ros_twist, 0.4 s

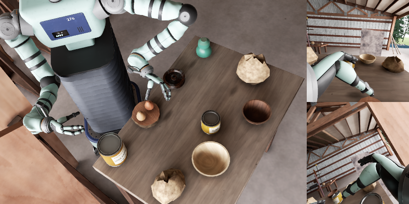R 530 5 280, -19 97 -11, 92 22 33, 81, tips 13 -10 103, 18 89 104, 3 90 105. L 418 315 144, 77 -21 -60, -40 -89 -21, 81, tips 13 10 103, 18 -89 104, 3 -89 105. Camera 1201 325 1318, -55 -2 -84, 17 97 -14

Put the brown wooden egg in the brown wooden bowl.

right_twist: {linear: {x: 0.000, y: 0.000, z: 0.000}, angular: {x: 0.00, y: 0.00, z: 0.00}}
right_gripper: {position: 0.081}
right_thumb: {thumb_x: 0.000, thumb_y: 0.000, thumb_z: 0.000}
right_index: {index_x: 0.000, index_y: 0.000, index_z: 0.000}
right_middle: {middle_x: 0.000, middle_y: 0.000, middle_z: 0.000}
left_twist: {linear: {x: -0.111, y: -0.032, z: -0.082}, angular: {x: 0.08, y: 0.13, z: -0.45}}
left_gripper: {position: 0.081}
left_thumb: {thumb_x: 0.000, thumb_y: 0.000, thumb_z: 0.000}
left_index: {index_x: 0.000, index_y: 0.000, index_z: 0.000}
left_middle: {middle_x: 0.000, middle_y: 0.000, middle_z: 0.000}
